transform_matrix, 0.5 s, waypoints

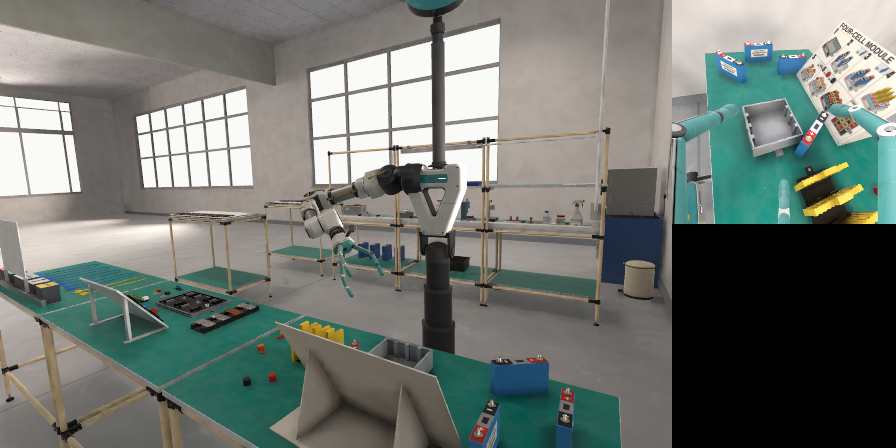R 474 -118 257, 41 67 -62, 70 -67 -26, 137, tips 0 -75 200, 65 37 200, -65 37 200. Base. Camera 1517 473 622, -83 -54 -14, -54 84 -4
matrix: 0.584 0.699 0.413 0.474 0.327 -0.668 0.668 -0.118 0.743 -0.255 -0.619 0.257; gripper: 0.137; thumb: 0.000 -0.075 0.200; index: 0.065 0.037 0.200; middle: -0.065 0.037 0.200
base: 0.000 0.000 0.000

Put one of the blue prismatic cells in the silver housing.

matrix: 0.621 0.518 0.588 0.616 0.356 -0.855 0.378 -0.071 0.698 -0.026 -0.715 0.181; gripper: 0.096; thumb: 0.000 -0.053 0.200; index: 0.046 0.027 0.200; middle: -0.046 0.026 0.200
